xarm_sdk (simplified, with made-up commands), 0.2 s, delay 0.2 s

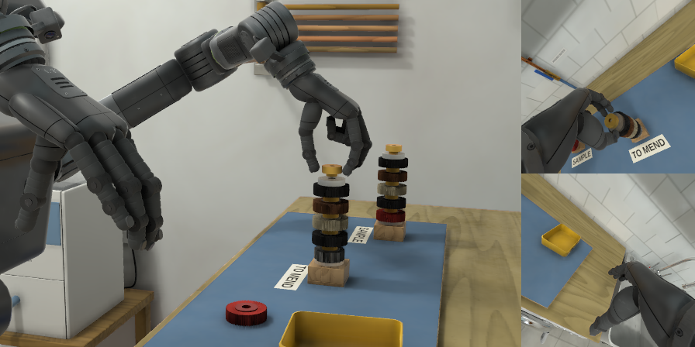R 469 -381 1082, 0 0 -100, 100 0 0, 96, tips 15 -12 123, 21 106 124, 4 106 125, -13 107 122, -28 104 102. L 594 120 1062, 0 1 -100, -100 -1 0, 35, tips 15 -22 124, 24 -72 126, 6 -72 125, -10 -41 61, -22 -39 55. Camera 766 -897 1233, -26 95 -18, 96 27 1
right.set_servo_cartesian([469.3, -380.7, 1082.2, -179.8, -0.1, 90.0])
right.set_gripper_position(850)
right.move_thumb(14.9, -12.0, 123.1)
right.move_index(21.1, 105.6, 124.2)
right.move_middle(3.9, 106.3, 125.3)
right.move_ring(-12.5, 106.7, 121.6)
right.move_little(-28.1, 104.4, 102.2)
left.set_servo_cartesian([594.0, 120.1, 1061.6, 179.9, 0.6, -89.5])
left.set_gripper_position(312)
left.move_thumb(15.1, -21.6, 124.2)
left.move_index(24.3, -72.1, 125.5)
left.move_middle(6.1, -71.5, 124.9)
left.move_ring(-10.2, -40.8, 61.4)
left.move_little(-21.8, -38.9, 55.3)

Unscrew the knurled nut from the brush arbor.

right.set_servo_cartesian([469.4, -380.9, 1082.6, -179.8, -0.1, 90.0])
left.set_servo_cartesian([594.8, 119.3, 1062.3, 179.8, 0.2, -139.4])
left.set_gripper_position(308)
left.move_thumb(15.1, -22.0, 124.2)
left.move_index(23.3, -71.1, 125.6)
left.move_middle(6.0, -71.7, 124.9)
left.move_ring(-10.2, -41.0, 65.2)
left.move_little(-21.2, -38.9, 58.6)
